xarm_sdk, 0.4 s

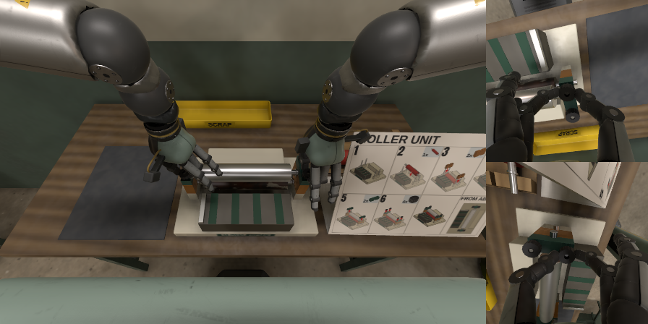R 388 -162 137, -1 0 -100, -97 -23 1, 20, tips 0 -20 144, 23 78 145, 0 18 146, -23 87 141. L 389 147 138, 0 0 -100, 26 96 0, 19, tips 0 20 144, 23 -78 145, 0 -18 146, -23 -83 143. Base. Head 0 55. Camera 127 1 558, 57 0 -82, 0 -100 0
right.set_servo_cartesian([388.5, -162.3, 137.4, 179.6, 0.1, -76.9])
right.set_gripper_position(137)
right.move_thumb(0.0, -20.1, 144.3)
right.move_index(23.0, 78.2, 144.7)
right.move_middle(0.0, 18.0, 146.0)
right.move_ring(-23.0, 86.9, 141.4)
left.set_servo_cartesian([389.2, 146.8, 137.6, 179.8, -0.2, 164.7])
left.set_gripper_position(131)
left.move_thumb(0.0, 19.7, 144.4)
left.move_index(23.0, -78.2, 145.0)
left.move_middle(0.0, -17.5, 145.7)
left.move_ring(-23.0, -82.7, 143.3)
base.move(0.0, 0.0, 0.0)
head.move(0.0, 54.9)

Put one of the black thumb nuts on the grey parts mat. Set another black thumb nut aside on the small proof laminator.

right.set_servo_cartesian([388.7, -163.3, 140.7, 179.7, 0.3, -74.6])
right.set_gripper_position(39)
right.move_thumb(0.0, -0.6, 136.0)
right.move_index(23.0, 77.9, 144.9)
right.move_middle(0.0, -12.7, 131.1)
right.move_ring(-23.0, 89.2, 139.3)
left.set_servo_cartesian([388.4, 145.8, 140.9, 179.9, -0.3, 167.1])
left.set_gripper_position(33)
left.move_thumb(0.0, -0.2, 136.2)
left.move_index(23.0, -77.8, 145.2)
left.move_middle(0.0, 11.5, 131.7)
left.move_ring(-23.0, -82.3, 143.5)
base.move(0.0, 0.1, 0.0)
